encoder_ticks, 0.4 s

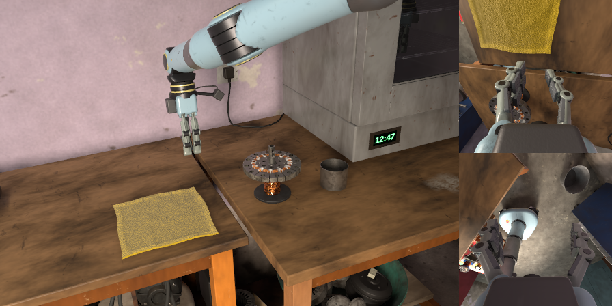R joints 30 0 86 0 -115 0, 516 -241 1099, 0 0 -100, 0 -100 0, 104. L joints 2 65 38 70 -83 84, 194 769 1032, -16 -12 -98, 72 66 -20, 35. Torso joints 703. Camera -685 224 1528, 80 39 -45, 41 -91 -6
2384,2048,3022,2048,739,2048,104,2066,2792,2486,2848,1099,3008,35,703

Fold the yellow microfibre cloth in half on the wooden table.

2383,2047,3026,2047,735,2048,104,2065,2793,2488,2849,1099,3010,35,682
